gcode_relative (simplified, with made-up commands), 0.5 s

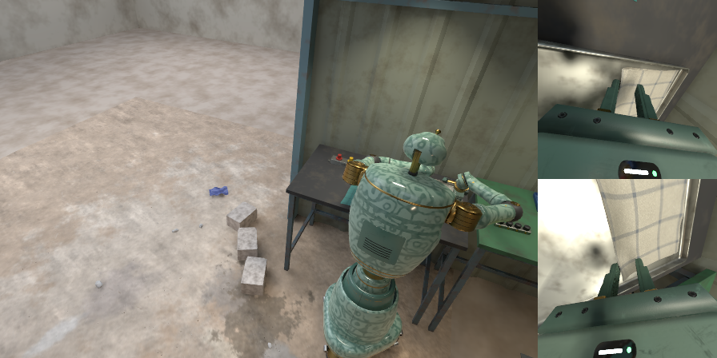R 642 -183 33, 42 7 -90, 88 21 43, 29. L 603 13 33, 44 8 -89, 87 20 45, 28. Base. Camera -1156 -164 1206, 64 47 -60, 61 -80 2

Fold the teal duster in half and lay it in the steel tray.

T1 G91 G1 X-25.4 Y29.3 Z21.5 A-0.2 B2.2 C-0.3 S33.0
T2 G91 G1 X-24.8 Y28.0 Z21.9 A-0.4 B2.7 C-0.4 S32.9
